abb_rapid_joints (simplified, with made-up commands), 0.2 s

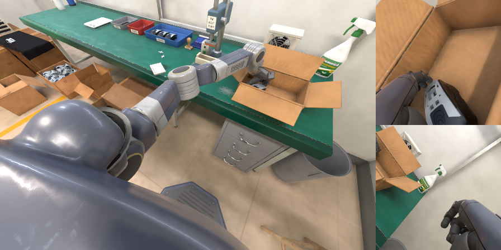R joints 77 62 -38 124 59 -88 1, 449 -358 212, 46 -19 -86, 88 22 42, 28, tips 16 17 106, 16 76 108, 6 44 74, -10 40 66, -21 39 59. L joints 1 83 -70 27 74 -56 -12, 736 30 22, 2 5 -100, -83 56 1, 96, tips 15 30 112, 21 -124 112, 4 -123 114, -12 -124 110, -29 -120 90. Torso joints 381. Camera 93 37 480, 46 30 -83, 54 -84 0
T_ROB_R: MoveAbsJ [76.5,61.8,-37.8,124.1,58.8,-88.0,0.5], v10, fine, tool0;
T_ROB_R: g_MoveTo 27.9;
T_ROB_R: Set_thumb [16.1,17.2,106.5];
T_ROB_R: Set_index [16.2,76.4,108.0];
T_ROB_R: Set_middle [6.5,43.8,73.8];
T_ROB_R: Set_ring [-9.6,40.4,65.7];
T_ROB_R: Set_little [-21.3,39.2,59.2];
T_ROB_L: MoveAbsJ [1.4,83.4,-70.5,27.3,73.6,-56.1,-11.6], v10, fine, tool0;
T_ROB_L: g_MoveTo 96.0;
T_ROB_L: Set_thumb [14.9,30.0,112.2];
T_ROB_L: Set_index [21.1,-123.8,112.4];
T_ROB_L: Set_middle [4.0,-123.5,113.7];
T_ROB_L: Set_ring [-11.9,-124.0,110.4];
T_ROB_L: Set_little [-29.0,-119.7,89.6];
Set_torso [381.0];

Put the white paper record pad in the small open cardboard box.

T_ROB_R: g_MoveTo 27.8;
T_ROB_R: Set_thumb [16.0,16.8,106.5];
T_ROB_R: Set_index [16.2,76.5,108.0];
T_ROB_R: Set_middle [6.5,43.5,73.5];
T_ROB_R: Set_ring [-9.6,40.2,65.4];
T_ROB_R: Set_little [-21.2,39.3,59.2];
T_ROB_L: MoveAbsJ [1.7,83.7,-70.4,27.9,73.5,-56.5,-11.3], v30, fine, tool0;
T_ROB_L: Set_thumb [15.3,30.5,112.0];
T_ROB_L: Set_index [21.1,-123.0,113.1];
T_ROB_L: Set_middle [4.0,-123.2,113.9];
T_ROB_L: Set_ring [-12.0,-124.1,110.4];
T_ROB_L: Set_little [-28.8,-119.9,89.4];
